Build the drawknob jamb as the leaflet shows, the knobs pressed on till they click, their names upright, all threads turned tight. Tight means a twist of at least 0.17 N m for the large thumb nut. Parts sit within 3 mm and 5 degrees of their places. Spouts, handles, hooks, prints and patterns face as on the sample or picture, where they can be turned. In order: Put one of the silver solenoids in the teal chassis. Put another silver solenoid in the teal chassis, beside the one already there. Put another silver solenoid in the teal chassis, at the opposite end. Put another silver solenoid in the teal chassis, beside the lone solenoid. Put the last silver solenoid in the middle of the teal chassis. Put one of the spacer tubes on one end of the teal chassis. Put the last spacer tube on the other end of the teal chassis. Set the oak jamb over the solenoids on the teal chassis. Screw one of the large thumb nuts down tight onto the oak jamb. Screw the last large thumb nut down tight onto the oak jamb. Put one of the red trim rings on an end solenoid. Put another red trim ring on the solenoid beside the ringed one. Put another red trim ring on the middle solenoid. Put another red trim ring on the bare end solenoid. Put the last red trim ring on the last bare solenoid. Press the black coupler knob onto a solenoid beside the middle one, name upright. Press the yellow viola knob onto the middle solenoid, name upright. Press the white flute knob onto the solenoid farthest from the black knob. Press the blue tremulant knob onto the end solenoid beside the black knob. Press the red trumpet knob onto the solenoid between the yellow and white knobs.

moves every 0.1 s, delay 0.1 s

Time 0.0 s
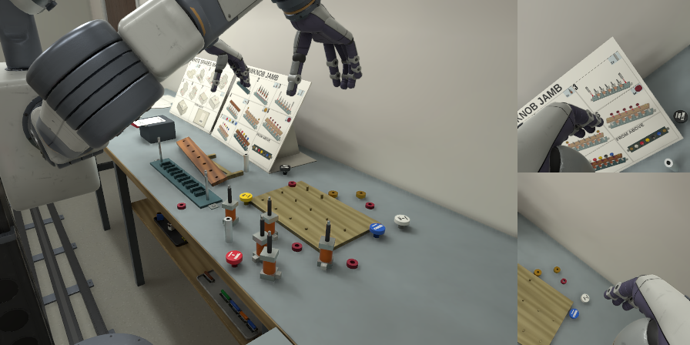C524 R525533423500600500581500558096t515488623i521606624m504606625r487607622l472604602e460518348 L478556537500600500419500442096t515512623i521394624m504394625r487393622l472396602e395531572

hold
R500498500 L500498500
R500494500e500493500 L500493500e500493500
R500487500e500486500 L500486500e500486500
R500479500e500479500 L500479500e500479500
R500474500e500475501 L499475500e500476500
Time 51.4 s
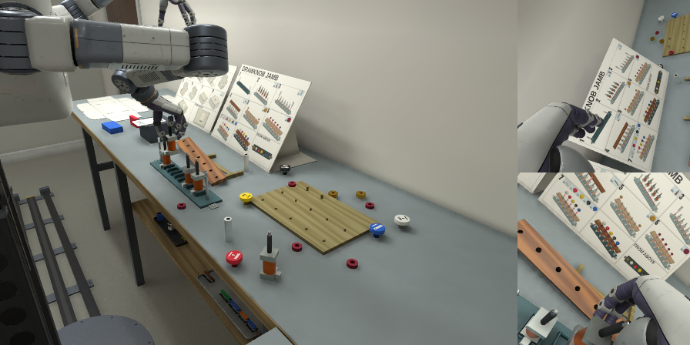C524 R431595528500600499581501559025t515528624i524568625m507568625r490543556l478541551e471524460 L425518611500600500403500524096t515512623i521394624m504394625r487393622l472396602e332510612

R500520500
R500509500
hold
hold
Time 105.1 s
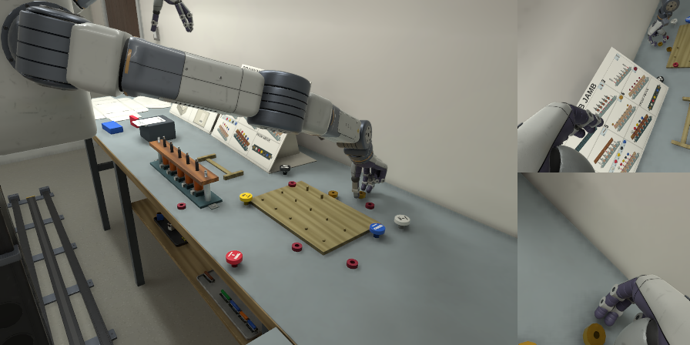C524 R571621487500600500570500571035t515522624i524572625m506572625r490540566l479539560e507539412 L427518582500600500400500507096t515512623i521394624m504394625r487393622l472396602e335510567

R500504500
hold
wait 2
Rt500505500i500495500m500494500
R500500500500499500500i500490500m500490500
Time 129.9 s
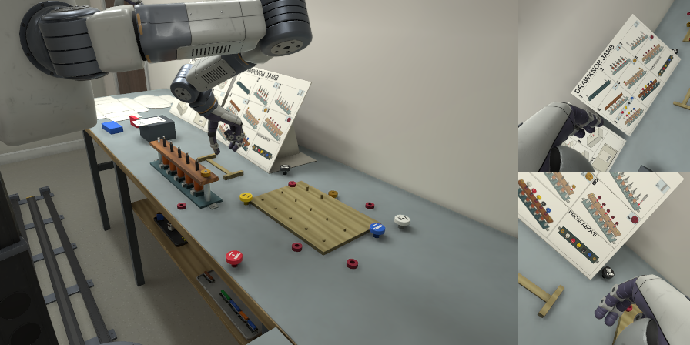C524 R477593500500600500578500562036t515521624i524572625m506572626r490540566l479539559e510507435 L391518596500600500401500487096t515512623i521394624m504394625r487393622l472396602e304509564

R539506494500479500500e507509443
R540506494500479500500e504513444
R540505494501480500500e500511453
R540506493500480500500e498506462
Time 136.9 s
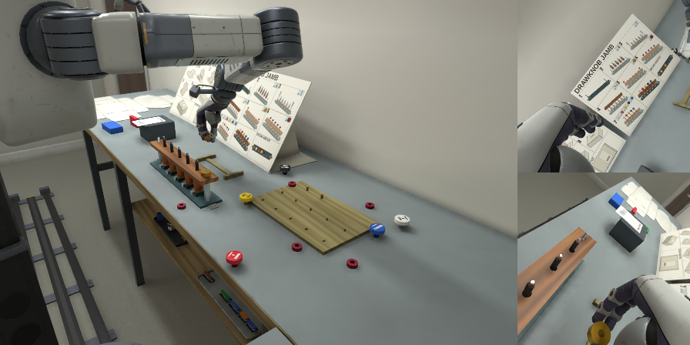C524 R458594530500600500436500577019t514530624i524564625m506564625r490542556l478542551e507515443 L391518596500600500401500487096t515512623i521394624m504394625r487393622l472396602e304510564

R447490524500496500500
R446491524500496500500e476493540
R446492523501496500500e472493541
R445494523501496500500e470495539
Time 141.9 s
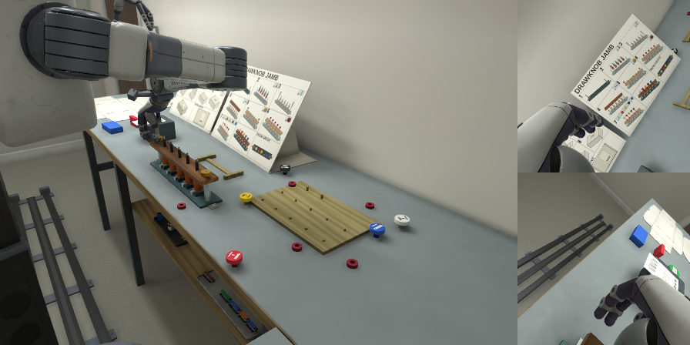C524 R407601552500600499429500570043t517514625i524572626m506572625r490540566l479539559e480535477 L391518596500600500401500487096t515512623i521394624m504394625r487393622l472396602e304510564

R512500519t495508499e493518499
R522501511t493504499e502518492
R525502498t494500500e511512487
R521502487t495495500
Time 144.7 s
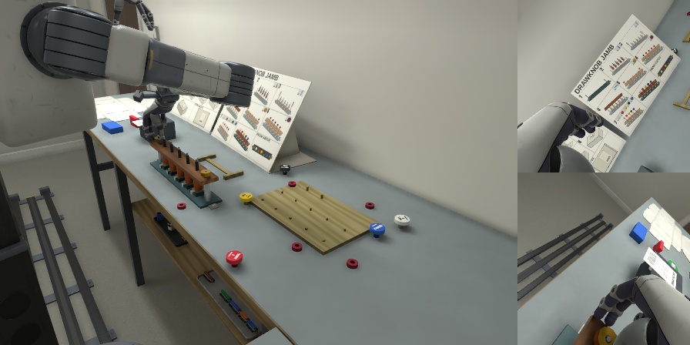C524 R414602548500600499429500570036t516521625i524572626m506572625r490540566l479539559e484542471 L391518596500600500401500487096t515512623i521394624m504394625r487393622l472396602e304510564

hold
hold
hold
R489500501501500499500
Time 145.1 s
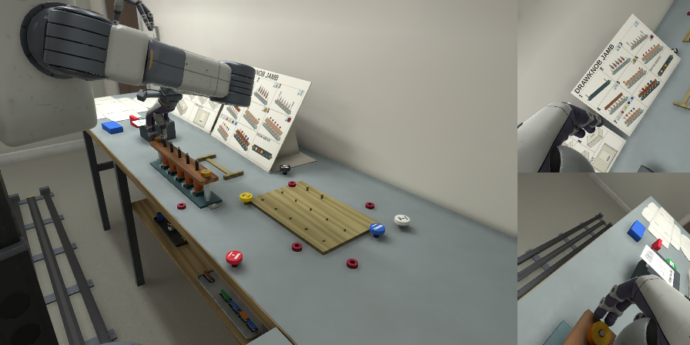C524 R415602550500600499429500570035t515522625i524572626m506572625r490540566l479539559e484542471 L391518596500600500401500487096t515512623i521394624m504394625r487393622l472396602e304510564

R479501503
R474501506
R480501510t500501499
R488501517t499504499
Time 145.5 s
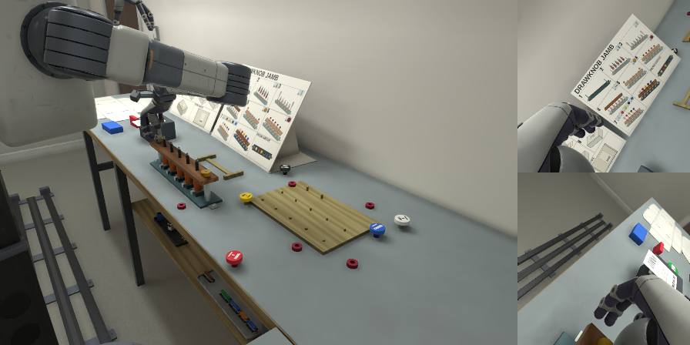C524 R409602550501600500429501570039t516518625i524572626m506572625r490540566l479539559e481542474 L391518596500600500401500487096t515512623i521394624m504394625r487393622l472396602e304510564

R497501522t498505499
R510501520t496504499e491508503
R521501513t494502499e500509496
R524502500t494499500
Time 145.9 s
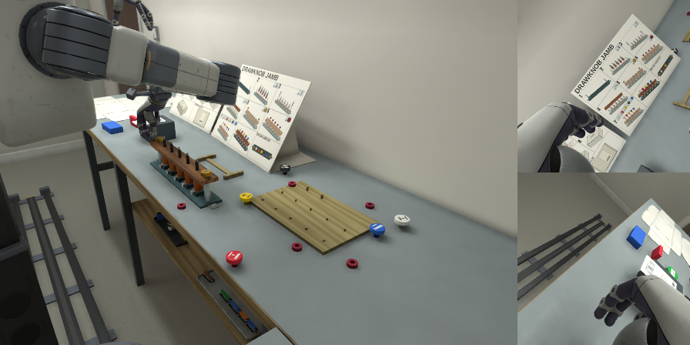C524 R407602558500600500429500570031t518526624i524572626m506572625r490540566l479539559e475545477 L391518596500600500401500487096t515512623i521394624m504394625r487393622l472396602e304510564

R521502489t495494501
R512502481t498492501
R503501479t501492502
R493501482t504493501
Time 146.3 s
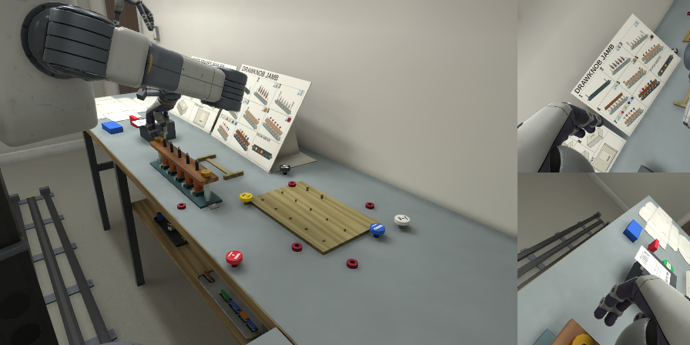C524 R414602555501600500429500570032t509525623i524572626m506572625r490540566l479539559e479545473 L391518597500600500401500487096t515512623i521394624m504394625r487393622l472396602e304510564

R485501487t506496501
R481501497t506499500
R481500505t506503500
R486501515t505506500
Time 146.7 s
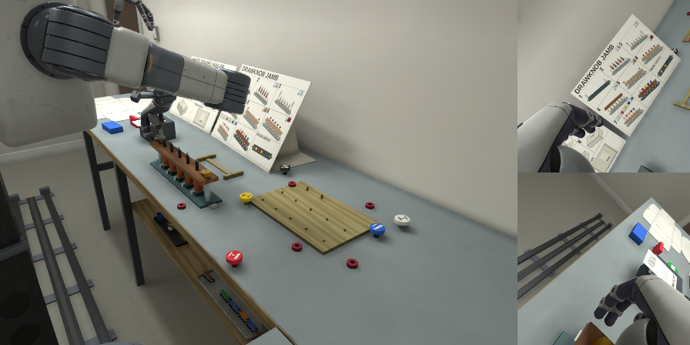C524 R409602551501600500429500570043t514514625i524572626m506572625r490540566l479539559e479546473 L391518596500600500401500487096t515512623i521394624m504394625r487393622l472396602e304510564

R492501521t502508500
R501501526t499509500
R511501527t496509499
R522501516t494505499e501496501
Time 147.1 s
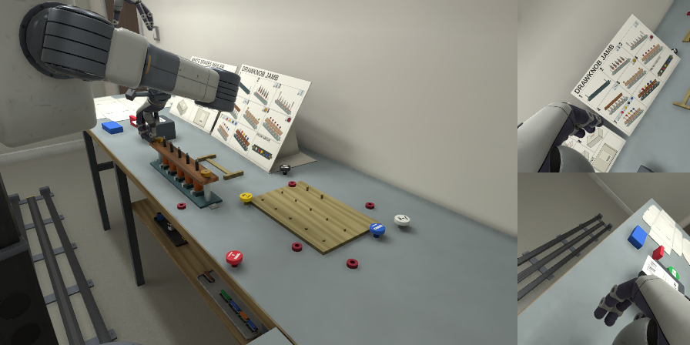C524 R406602557500600500429501570036t521521625i524572626m506572625r490540566l479539559e474546477 L391518596500600500401500487096t515512623i521394624m504394625r487393622l472396602e304510564

R528501500t495502499e515497490
R526500485t498498500e524498482
R520500476t498495501
R506499473t499495501
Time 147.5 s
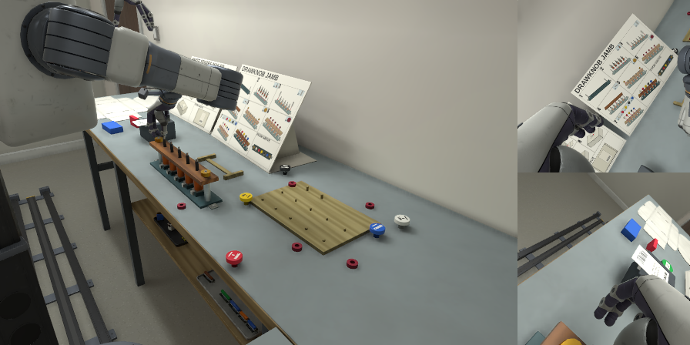C524 R415602559501600500429500570031t515526624i524572626m506572625r490540566l479539559e477545475 L391518597500600500401500487096t515512623i521394624m504394625r487393622l472396602e304510564

R496499475
R492499484t500499500
hold
Rt501500500
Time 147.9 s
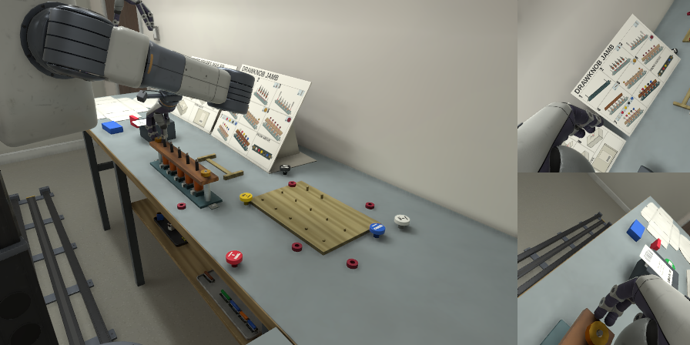C524 R415602550501600500429500570035t514522624i524572626m506572625r490540566l479539559e483546470 L391518596500600500401500487096t515512623i521394624m504394625r487393622l472396602e304510564

hold
hold
R500500500500499500500t500512500i500487500m500488500
hold
Rt500509500i500491500m500491500
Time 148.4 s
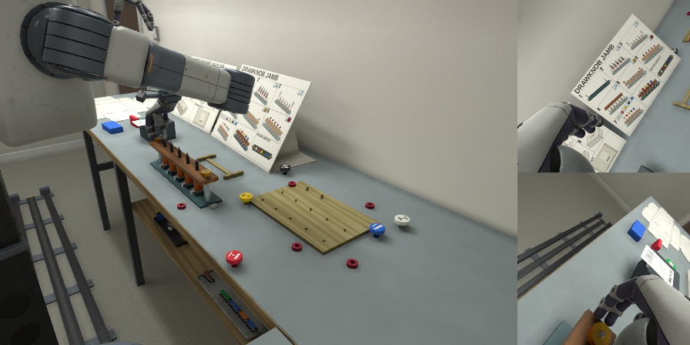C524 R415602549501600500429500570032t515523625i524570626m506570625r490540566l479539559e483546470 L391518596500600500401500487096t515512623i521394624m504394625r487393622l472396602e304510564

R500500501t501509497i499497498m500496497r500500499l500500499
Rt503524490i498491495m499491494r500500497l500500498
Rt504536483i497484493m499484491l501500497
Rr500500497
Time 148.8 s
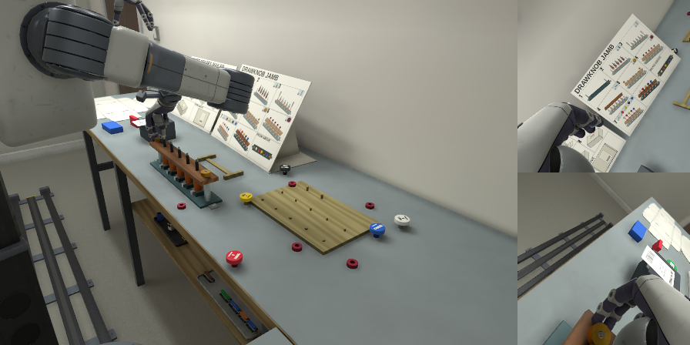C524 R415602550501600500428501570019t515529624i524563625m506564625r490540565l478539559e483546470 L391518596500600500401500487096t515512623i521394624m504394625r487393622l472396602e304510564

Rt504535485i497483494m500483493r500500497l501501497
hold
Rt503534484r500500497l500500498
Rt503535484r500500497l500500498
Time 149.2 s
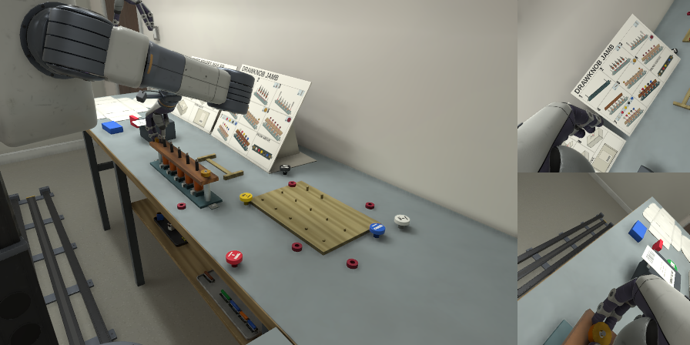C524 R415602549501600500428501570018t516531624i524562625m506564625r490540561l479540555e483546470 L391518596500600500401500487096t515512623i521394624m504394625r487393622l472396602e304510564

R500499501501505500500
R500499501501515500500r500501497l500501498
R500499501500524500500
R500499501500529500500
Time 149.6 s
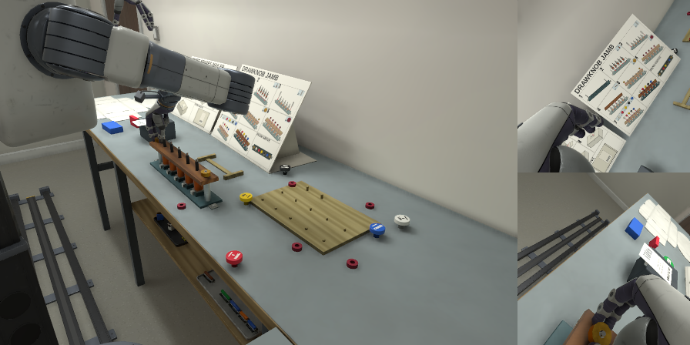C524 R415602549501600500437500578018t516531624i523562625m507564625r490541558l479540553e483547469 L391518596500600500401500487096t515512623i521394624m504394625r487393622l472396602e304510564

R500499501500530500500r499501499l500501499
R500499501501529500500t502528489i498487496m499486494l500501499
R501499501501529500500r500501499
R501499501500529500500t502525490i498489496m499488494r500501499e489511503
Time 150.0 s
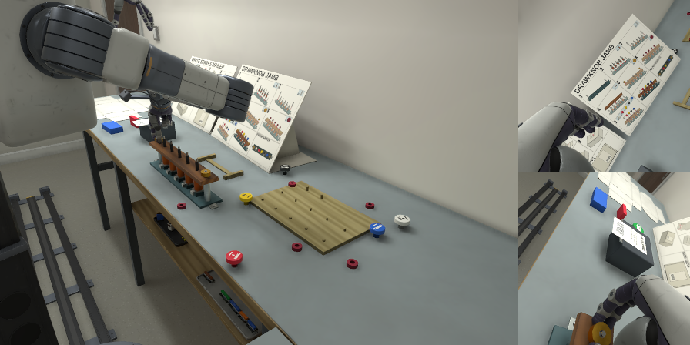C524 R415602549501600500466500594018t515530624i524562625m507564625r490541557l478541551e482550468 L391518596500600500401500487096t515512623i521394624m504394625r487393622l472396602e304510564

R500499501500529500500m499487495r500502499
R501499501500529500500
R501499501500529500500t503529489i498487496m499486494
R501499501500529500500t505532486i498486494m499484492
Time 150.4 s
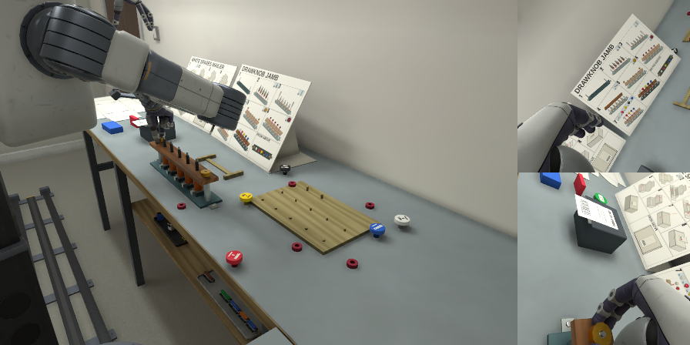C524 R415602550500600500504500600018t514530624i524562625m506565625r490543556l478542551e477555469 L391518596500600500401500487096t515512623i521394624m504394625r487393622l472396602e304510564

R501499500500529500500t506535484i497484494m499482491e479508510
R501499500500529499500
R502499500500529499500
R502499500500529500500t509535484i497485494
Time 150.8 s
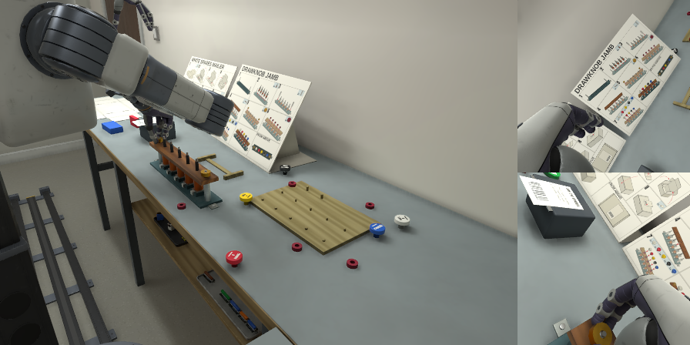C524 R414602550500600500541500591017t511531624i524561625m506564625r490543556l478542551e469559473 L391518597500600500401500487096t515512623i521394624m504394625r487393622l472396602e304510564

R502499500500526500500e478503510
R502499499500519500500
R502499499499513499500t512535484e492493509
R503499499499510499500e496492508
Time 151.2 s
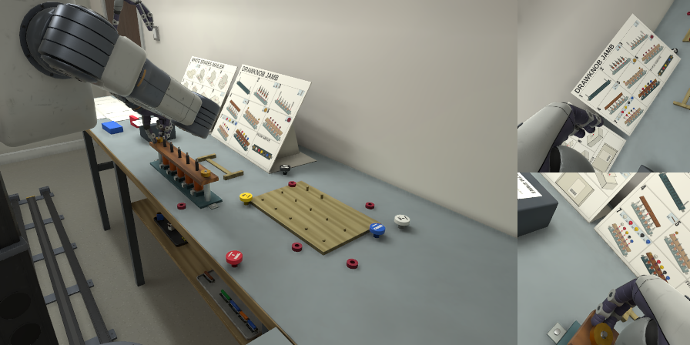C524 R414602550500600501570499572016t509531623i524561625m506565625r490543556l478542551e460561477 L391518597500600500401500487096t515512623i521394624m504394625r487393622l472396602e304510564

R503499499499510499500t514535484m499481491
R503499498500510500500
R503499498499510500500e493498504
R501500499500497500500t515535483
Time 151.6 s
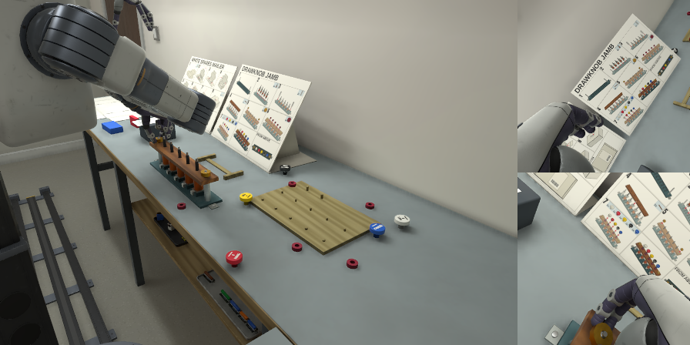C524 R414602550500600501578499562016t509531623i524561625m505565625r490543556l478542551e457560479 L391518597500600500401500487096t515512623i521394624m504394625r487393622l472396602e304510564

hold
hold
hold
hold
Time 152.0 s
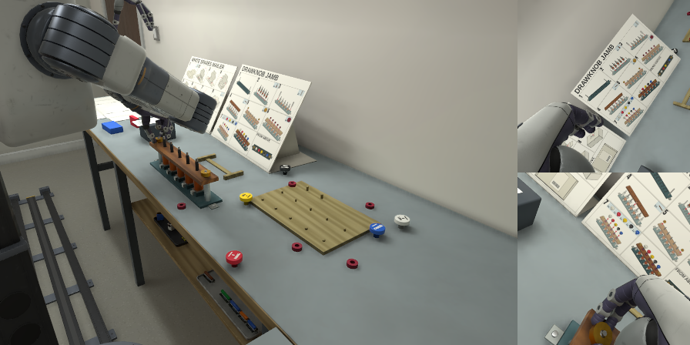C524 R414602550500600501576499565016t512531623i524561625m505564625r490543556l478542551e459559479 L391518596500600500401500487096t515512623i521394624m504394625r487393622l472396602e304510564

R502499500499508500500
R503498500499515500500t514535483i496484493e489499506
R503498500500520500500e487494510
R503498500500519500500e489489512
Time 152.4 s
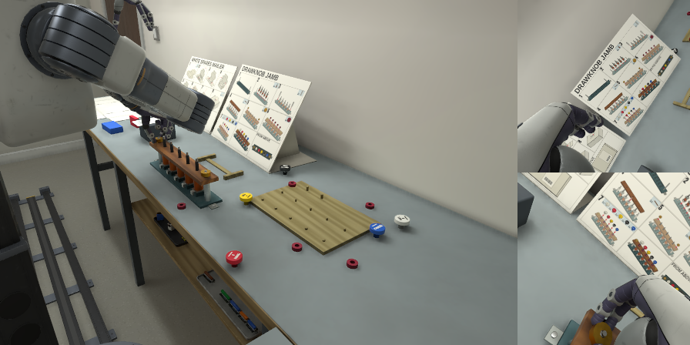C524 R414602550500600501583499556017t511531623i524561625m505564625r490543556l478542551e455559481 L391518596500600500401500487096t515512623i521394624m504394625r487393622l472396602e304510564

R503498500500513500500
hold
Rt517536483i497484494
hold
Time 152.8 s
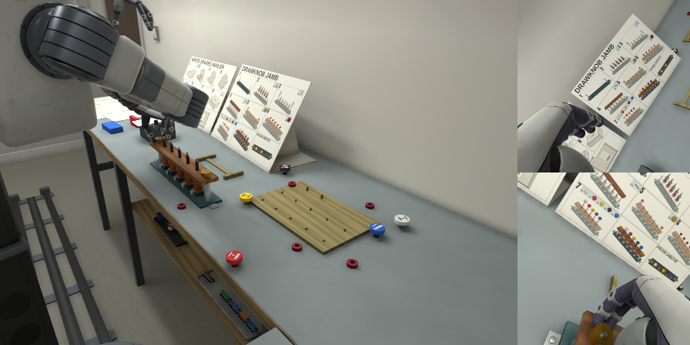C524 R414602550500600501590499544017t510531623i524561624m505564625r490543556l478542551e453557482 L391518597500600500401500487096t515512623i521394624m504394625r487393622l472396602e304510564

hold
R501500499500500500500t518536482
hold
hold
hold
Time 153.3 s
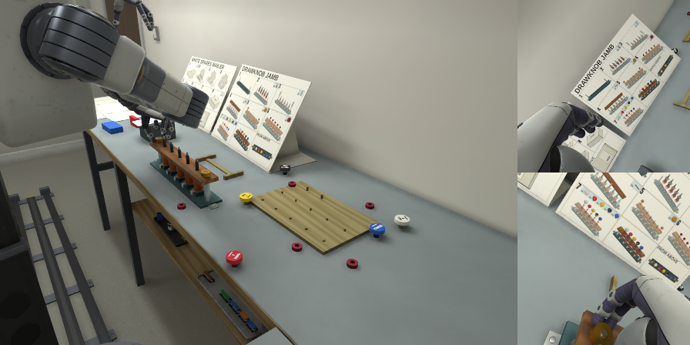C524 R414602550500600502589499545016t511531623i524561625m505564625r490543556l478542551e454557482 L391518596500600500401500487096t515512623i521394624m504394625r487393622l472396602e304510564

R500500500500500500500
Rt519536482i496483493
hold
hold
R502499499499502500500t514527489i498488495m500487494
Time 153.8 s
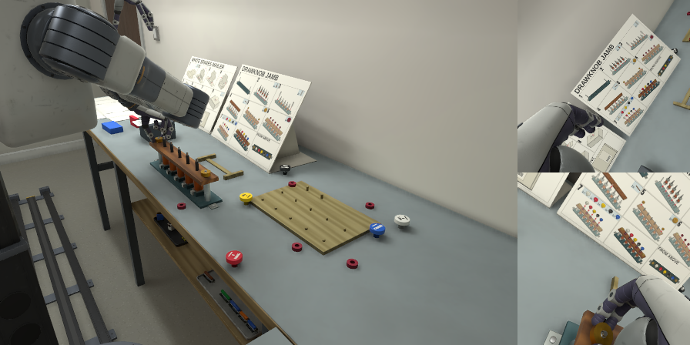C524 R414602550500600502589499546017t512531624i524561625m505565625r490543556l478542551e454557482 L391518596500600500401500487096t515512623i521394624m504394625r487393622l472396602e304510564

R503498499t504508498i500496499m500496499
R503498499499503500500t499499500i500501500m500501500
Rt500497500i499504500m500503500
Rt501495500i500506500m500506500
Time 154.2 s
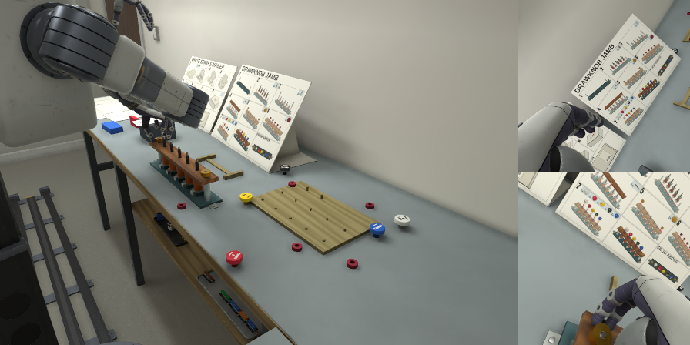C524 R415602550500600501590499544021t511528624i525562625m505565625r490543556l478542551e454557482 L391518597500600500401500487096t515512623i521394624m504394625r487393622l472396602e304510564

R501499500500500500500t503492500i500510500m500508500r500499502l500500503
R500495500t504492500i500507500m501504500r500498506l500499503
R499489500t503496500m501502500r500498504l501498506e504489505
R499480500t501500500r500498506l501499504e506480509
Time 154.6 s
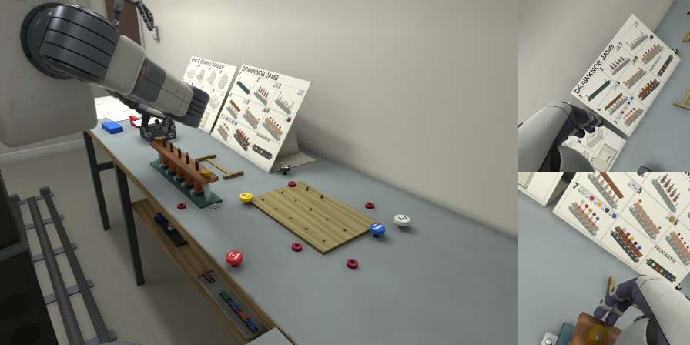C524 R415600550500600501590499544037t514520624i524572625m506572625r490542559l478541554e454557482 L391518596500600500401500487096t515512623i521394624m504394625r487393622l472396602e304510564

R500475500t500502500r500499505l500500503e508474511
R500475500r500499505l500500502e507474510
R500478500r500500502e506476509
R500486500r500500501e504483506
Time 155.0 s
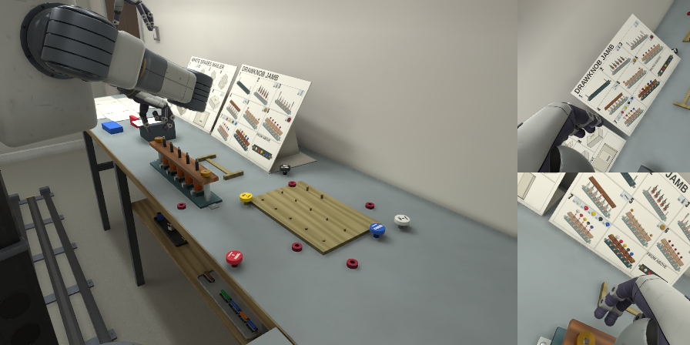C524 R415591550500600501590499544036t515521624i524572625m506572625r490540565l478540558e457546487 L391518596500600500401500487096t515512623i521394624m504394625r487393622l472396602e304510564

Rl500500501
hold
hold
R505499494500497500500l501499501
R509498488500493500500
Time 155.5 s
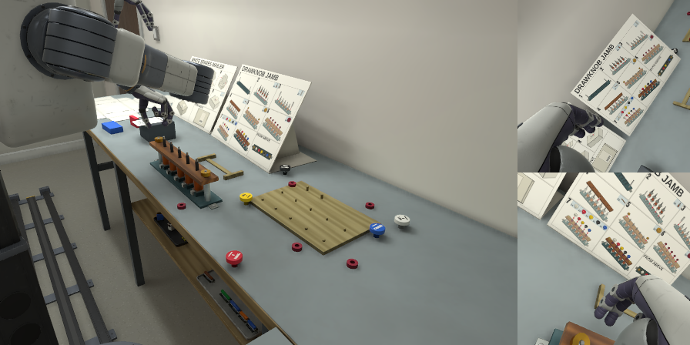C524 R415589550500600501590499544035t515521624i524572625m506572625r490540566l478540559e458544487 L391518596500600500401500487096t515512623i521394624m504394625r487393622l472396602e304510564

R513499484500488500500
R512500484500484500500
R511500485500481500500
R510499486499479500500
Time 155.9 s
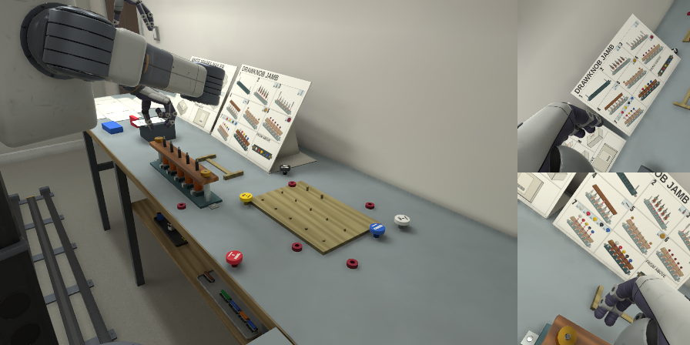C524 R419589545500600501583499556035t515522624i524572625m506572625r490540566l479539560e466544483 L391518596500600500401500487096t515512623i521394624m504394625r487393622l472396602e304510564

R510499487499479500500
R510500487500479500500e530491482
R510501486500479500500e529490481
R510500486500479500500
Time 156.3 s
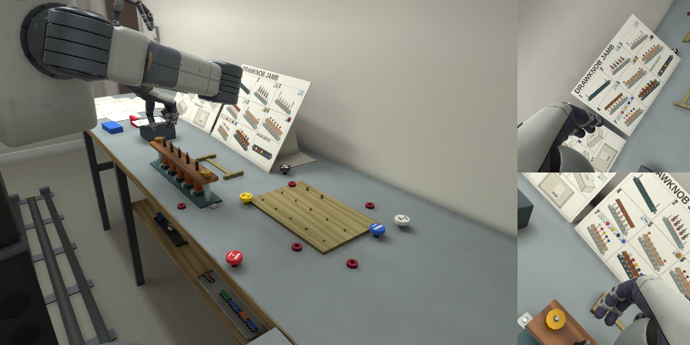C524 R422589540500600501564499577035t515522624i524572625m506572625r490540566l479539560e478542476 L391518596500600500401500487096t515512623i521394624m504394625r487393622l472396602e304510564

R510500486499480501500
R510500487500480501500
R511500486500479500500
R510500486500479500500
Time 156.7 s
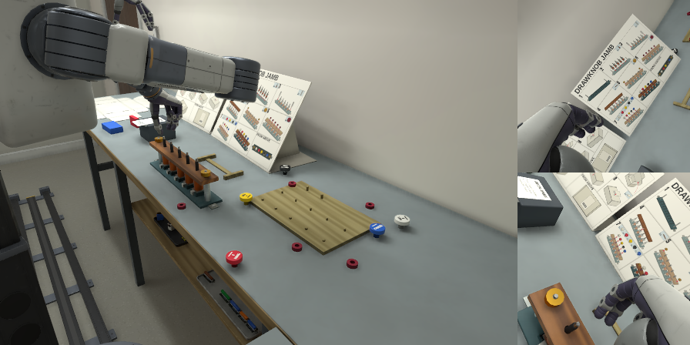C524 R426589534500600500541500591035t515522624i524572625m506572625r490540566l479539560e488539468 L391518596500600500401500487096t515512623i521394624m504394625r487393622l472396602e304510564

R510500486500479500500e523488475
R510500487500479500500
R511500487500479500500
R510500487499480501500
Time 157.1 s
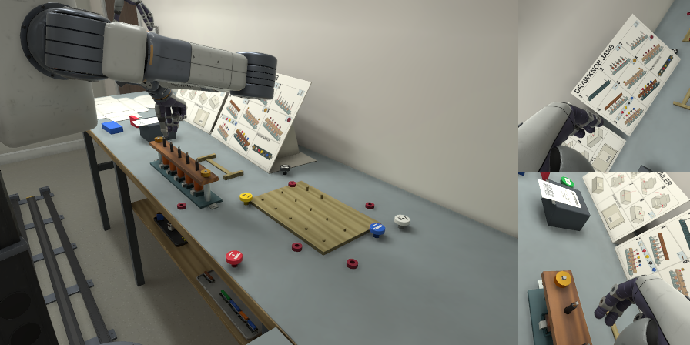C524 R430589529500600501513499599035t515522624i524572625m506572625r490540566l479539560e497535458 L391518596500600500401500487096t515512623i521394624m504394625r487393622l472396602e304510564

R510500486500480501500
R510499486500480500500
R510500486500479500500
R510500487500479500500
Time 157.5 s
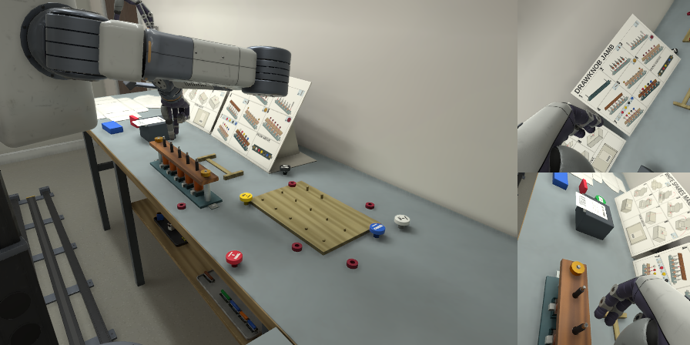C524 R434589522500600500482499598035t515522624i524572625m506572625r490540566l479539560e505530446 L391518596500600500401500487096t515512623i521394624m504394625r487393622l472396602e304510564

R510500487500479500500e511482480
R511500486499479500500e509480483
R511499487499479500500e508478485
R510500487500479501500
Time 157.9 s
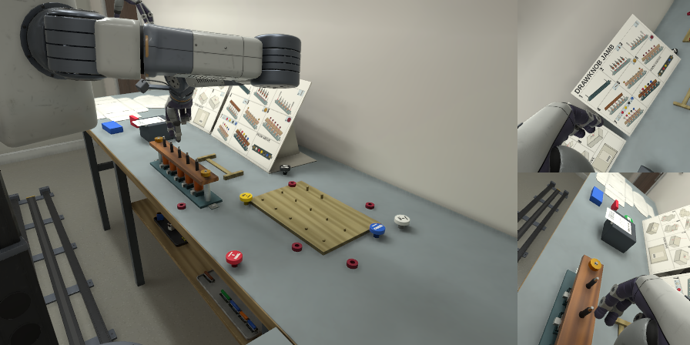C524 R438589518500600500459500591035t515522624i524572625m506572625r490540566l479539560e508524440 L391518596500600500401500487096t515512623i521394624m504394625r487393622l472396602e304510564

R510500487500479500500
R510501486500479500500
R511500486500479500500
R510500486500479500500
